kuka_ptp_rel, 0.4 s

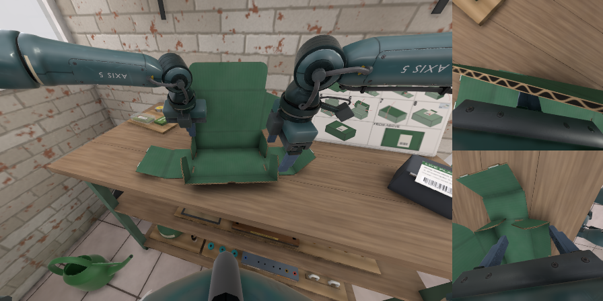R joints 126 40 -107 116 -74 80 -24, 415 -131 111, 22 2 -97, -97 -10 -22, 84. L joints 122 26 -116 93 -82 69 -115, 549 112 89, 38 1 -93, 3 -100 0, 0. Torso joints 260. Base. Head 0 38. Camera 114 0 351, 79 0 -61, 0 -100 0

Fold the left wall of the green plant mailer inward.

R: PTP_REL {A1 -0.64, A2 0.81, A3 -1.60, A4 3.70, A5 -4.04, A6 -1.67, A7 5.85}
L: PTP_REL {A1 0.03, A2 0.04, A3 0.00, A4 0.08, A5 -0.02, A6 -0.01, A7 0.04}
